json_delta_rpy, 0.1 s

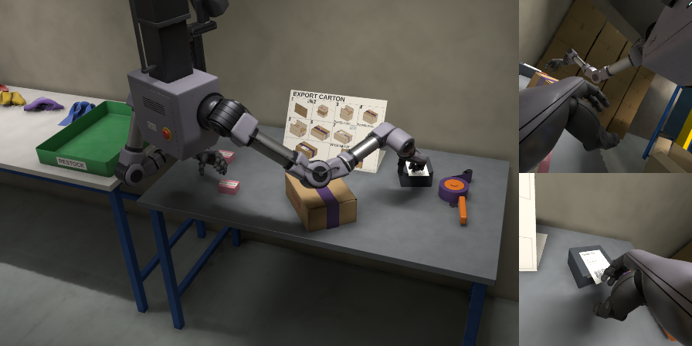R 609 -544 901, 5 22 -98, 98 -19 1, 42, tips 15 20 124, 23 77 126, 5 77 126, -11 40 66, -27 38 60. L 113 14 920, -74 -64 -19, -53 73 -43, 51, tips 15 -14 124, 23 -79 125, 5 -80 125, -14 -80 122, -35 -80 109. Base. Camera -964 -1469 2043, 57 63 -54, 71 -70 -7

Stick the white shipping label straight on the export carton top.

{"right": {"position": {"x": -0.8, "y": 4.2, "z": -0.3}, "rotation": {"roll": 0.0, "pitch": -4.9, "yaw": 3.9}, "grip": 0.38, "index": {"index_x": 0.3, "index_y": -1.0, "index_z": 0.0}, "middle": {"middle_x": 0.0, "middle_y": -1.1, "middle_z": 0.0}}}
